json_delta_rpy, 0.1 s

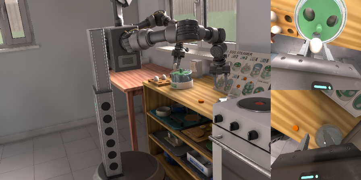R 519 -452 134, 15 17 -97, 80 -60 2, 46. L 447 23 167, -26 -3 -97, 11 -99 0, 42. Base. Camera -300 -1758 557, 22 94 -27, 96 -26 -9

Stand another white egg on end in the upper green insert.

{"right": {"position": {"x": 1.3, "y": -21.2, "z": -3.7}, "rotation": {"roll": 0.5, "pitch": -0.1, "yaw": -1.7}}, "left": {"grip": 0.37}}
